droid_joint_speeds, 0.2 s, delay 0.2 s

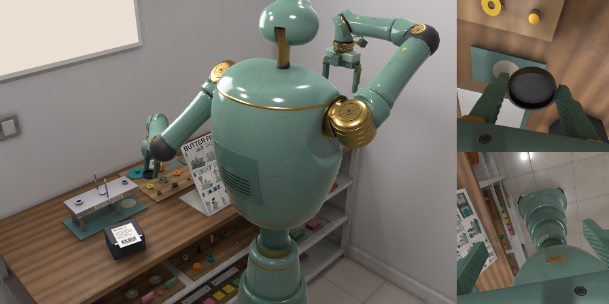R joints 124 8 -97 96 -91 104 -128, 347 26 539, 0 0 -100, 0 -100 0, 110. L joints -51 9 65 105 72 -110 -20, -114 575 146, -24 5 -97, -1 -100 -5, 55. Torso joints 526. Base. Camera -935 -833 1113, 58 66 -48, 74 -67 -3

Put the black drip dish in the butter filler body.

[-0.01, 0.01, 0.00, 0.02, -0.01, -0.01, 0.01, 0.00, 0.21, -0.24, -0.15, -0.38, -0.72, 0.66, -0.43, 0.56, 0.005, 0.000, 0.000, 0.00]
